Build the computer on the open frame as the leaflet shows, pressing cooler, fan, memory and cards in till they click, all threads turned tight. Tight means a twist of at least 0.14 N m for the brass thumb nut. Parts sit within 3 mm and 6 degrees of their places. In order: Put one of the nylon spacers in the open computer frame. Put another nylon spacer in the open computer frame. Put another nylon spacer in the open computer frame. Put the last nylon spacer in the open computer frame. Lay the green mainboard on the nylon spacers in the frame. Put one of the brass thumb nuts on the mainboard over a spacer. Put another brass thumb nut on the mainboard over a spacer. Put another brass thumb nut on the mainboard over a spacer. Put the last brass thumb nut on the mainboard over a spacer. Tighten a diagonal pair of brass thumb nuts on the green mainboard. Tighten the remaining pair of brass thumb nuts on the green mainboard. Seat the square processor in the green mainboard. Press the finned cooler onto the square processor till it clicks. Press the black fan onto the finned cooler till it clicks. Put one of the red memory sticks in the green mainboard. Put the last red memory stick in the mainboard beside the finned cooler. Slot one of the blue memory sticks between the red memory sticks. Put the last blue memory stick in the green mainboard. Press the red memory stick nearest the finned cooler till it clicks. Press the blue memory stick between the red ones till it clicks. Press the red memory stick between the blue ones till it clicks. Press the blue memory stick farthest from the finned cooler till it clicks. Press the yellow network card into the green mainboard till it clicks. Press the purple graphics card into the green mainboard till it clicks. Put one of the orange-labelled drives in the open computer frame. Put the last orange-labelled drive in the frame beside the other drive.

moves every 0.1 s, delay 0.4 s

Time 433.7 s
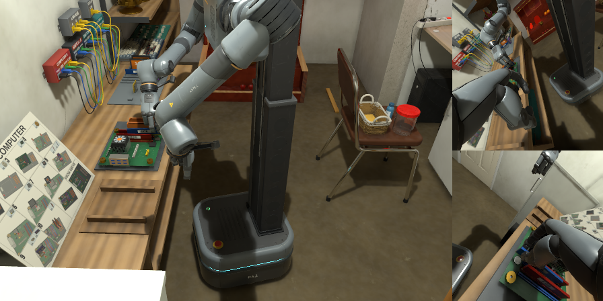C536 R429698556503600493506493400001t517538623i524556625m506555624r487542557e458644666 L466678469499600499523499403016t517476608i526431609m506456575r487460566e522561454

hold
hold
hold
R500502500
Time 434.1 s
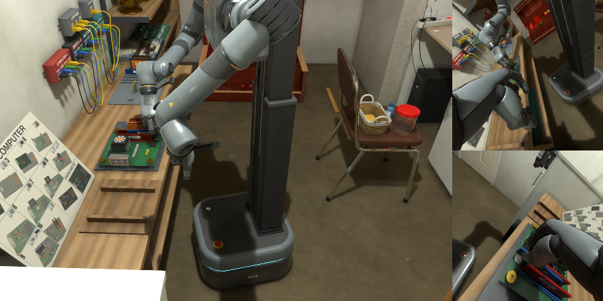C536 R429700556503600499505499400001t517538623i524556625m506555624r487542557e456646663 L466678469499600499523499403016t517476608i526431609m506456575r487460566e522561454

R501503500
R501503501500499500500
R500503501
R500504500
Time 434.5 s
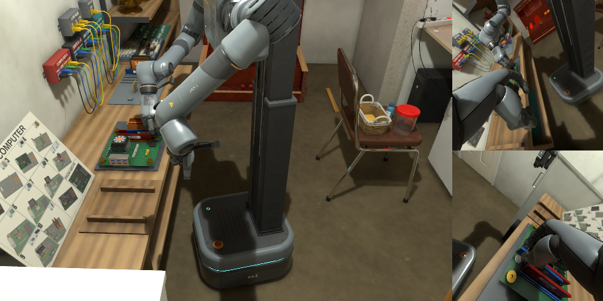C536 R429700556503600499505498400001t517538623i524556625m506555624r487542557e456646663 L466678469499600499523499403016t517476608i526431609m506456575r487460566e522561454

R500503500
R500501500
hold
hold
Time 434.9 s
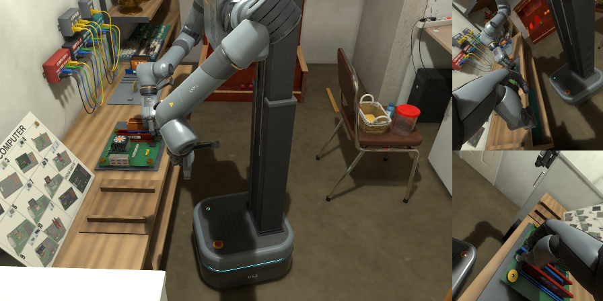C536 R429701556503600499506498400001t517538623i524556625m506555624r487542557e456646663 L466678469499600499523499403016t517476608i526431609m506456575r487460566e522561454

Rt502513495i499492497m500494497r500501500
Rt500499500i500499500m500499500r500500499
Ri500501500m500501500r500499500
Rt500499500i500502500m500502500r500499500
R500501500t500499500i500503500m500503500
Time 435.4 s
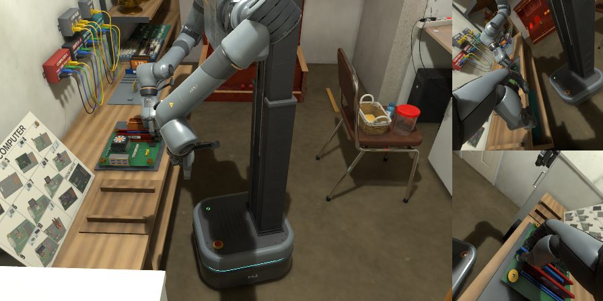C536 R429702556503600499506498400001t517538623i524556625m506555624r487542557e456646663 L466678469499600499523499403016t517476608i526431609m506456575r487460566e522561454

Rt500498500i500503500m500503500
Rt500496500i500504500m500504500r500500504
Rr500499505
Ri500501500r500499505
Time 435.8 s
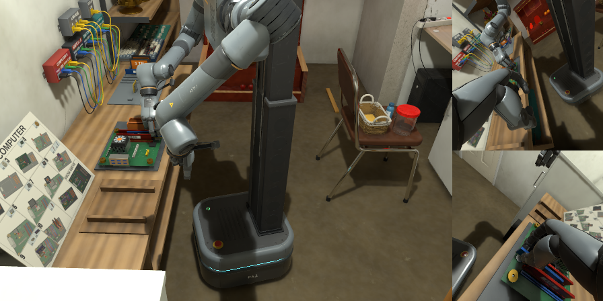C536 R429702556503600499506498400005t517536624i524558625m506557625r487541557e456646663 L466678469499600499523499403016t517476608i526431609m506456575r487460566e522561454

Rr500500506
R503500500r500500505
R509500500
R517500500
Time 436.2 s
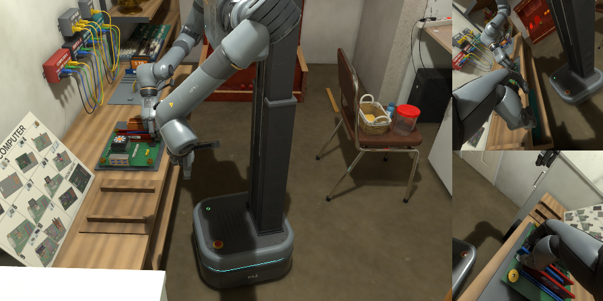C536 R429702556503600499506498400013t517532624i525562625m506561625r487541561e457646663 L466678469499600499523499403016t517476608i526431609m506456575r487460566e522561454

R523501500r500500501
R522502502500497501500
R515502505500491504500
R507502508501486506500
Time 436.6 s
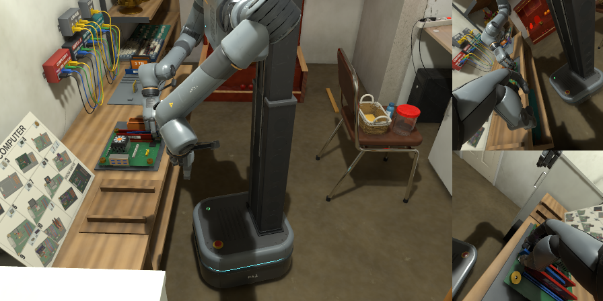C536 R431702556503600499506498400013t517532624i525562625m506561625r487540566e457646663 L466678469499600499523499403016t517476608i526431609m506456575r487460566e522561454

R503502509501484506500
R499502508500486505500
R495501506500491503500
R491500503500496501500
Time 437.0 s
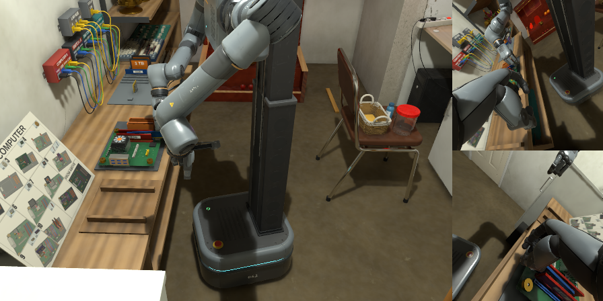C536 R439703557499600499515499401013t517532624i525562625m506561625r487540567e461646665 L466678469499600499523499403016t517476608i526431609m506456575r487460566e522561454

R488500501
R486500500e495500497
R485500500
R485500501
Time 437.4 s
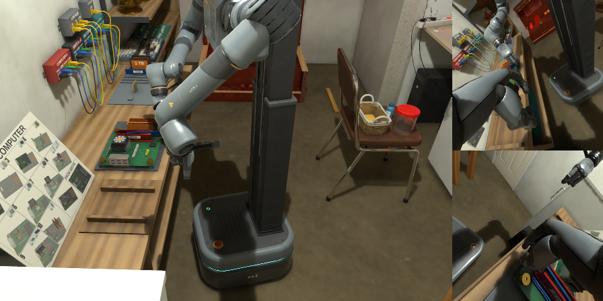C536 R438703560493600499531501405013t517532624i525562625m506561625r487540567e456642667 L466678469499600499523499403016t517476608i526431609m506456575r487460566e522561454

R485500501
R488500500
R490499500
R495498500
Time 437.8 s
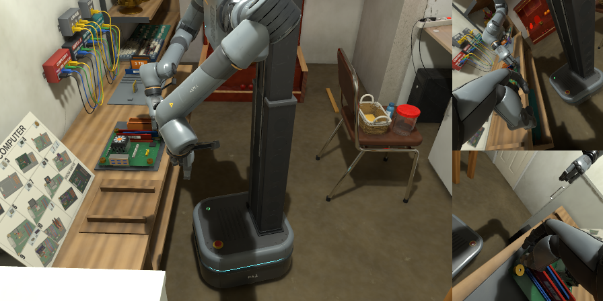C536 R432703560493600499532501405013t517532624i525562625m506561625r487540567e453642666 L466678469499600499523499403016t517476608i526431609m506456575r487460566e522561454

R503496501
R507489500
R506480500
R503473500
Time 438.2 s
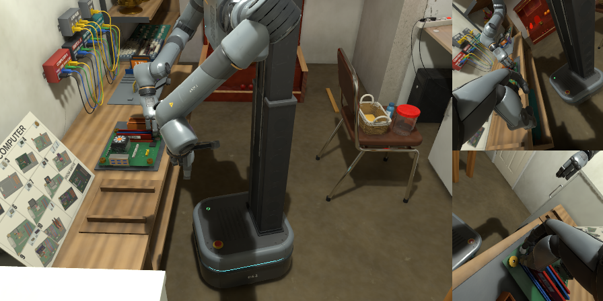C536 R427703560493600499532501405013t517532624i525562625m506561625r487540567e450641665 L466678469499600499523499403016t517476608i526431609m506456575r487460566e522561454

R501469500
R500468500
R500467500
R500471501
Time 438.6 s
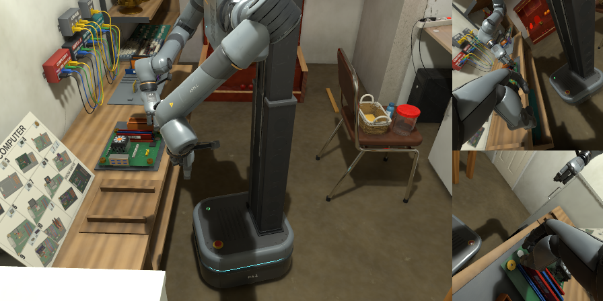C536 R429697560493600499532501405013t517532624i525562625m506561625r487540567e450640667 L466678469499600499523499403016t517476608i526431609m506456575r487460566e522561454

R500480501
R500489500
hold
R500499500
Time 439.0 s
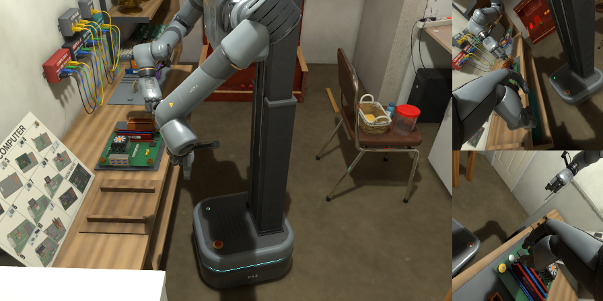C536 R430683561493600499532501405013t517532624i525562625m506561625r487540567e447637669 L466678469499600499523499403016t517476608i526431609m506456575r487460566e522561454

hold
hold
B500500502
B500500508
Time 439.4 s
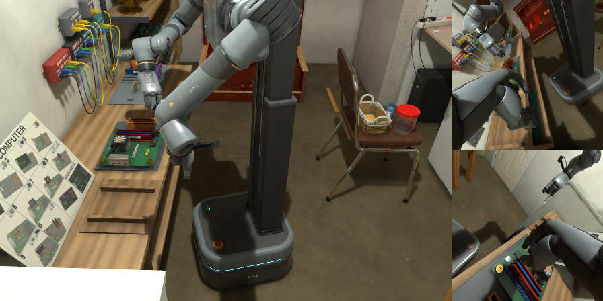C536 R430679561493600499532501405013t517532624i525562625m506561625r487540567e445635669 L466678469499600499523499403016t517476608i526431609m506456575r487460566e522561454

B500500517
B500500528
R501500499 L501500499 B500500538
R501500499501499501500 B500500546
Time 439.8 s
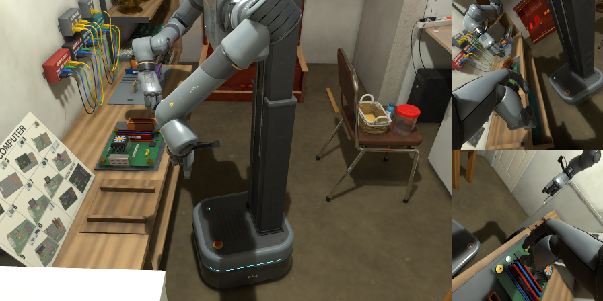C536 R430679561493600499532501405013t517532624i525562625m506561625r487540567e445635669 L466678469499600499523499403016t517476608i526431609m506456575r487460566e522561454

B500500553
R500500499500500500500 L501500500 B500500559
B500500565
B500500570
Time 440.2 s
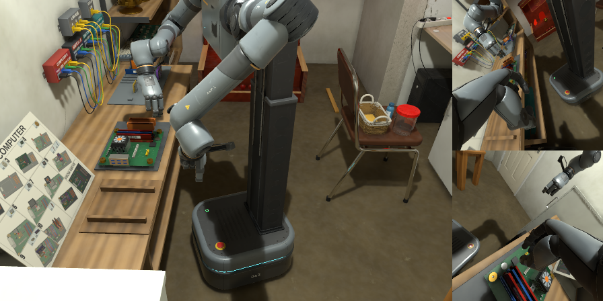C536 R432679553493600498540501408013t517532624i525562625m506561625r487540567e439635664 L476678465499600499532499405016t517476608i526431609m506456575r487460566e531561455

B500500575
L501500500 B500500579
B500500583
B500500583
